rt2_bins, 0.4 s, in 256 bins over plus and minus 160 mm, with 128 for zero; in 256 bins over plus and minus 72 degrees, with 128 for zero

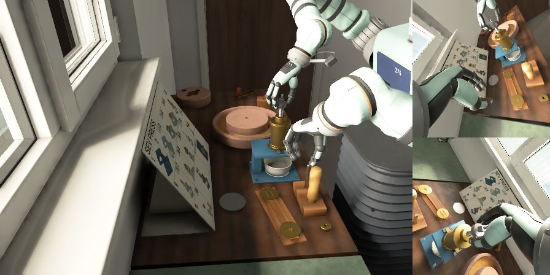R 450 47 243, 0 -1 -100, 93 38 0, 32, tips 12 17 104, 18 62 106, 4 62 105. L 467 330 252, 0 0 -100, -58 82 0, 25, tips 13 -20 104, 18 -58 105, 3 -58 105. Base. Camera 668 903 661, 0 -86 -52, -100 3 -5

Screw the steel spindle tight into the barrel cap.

0 128 128 128 129 129 212 152 128 128 128 128 128 128 128 128 128 128 128 128 128 128 128 176 128 128 128 128 128 128 128 128 128 128 128 128
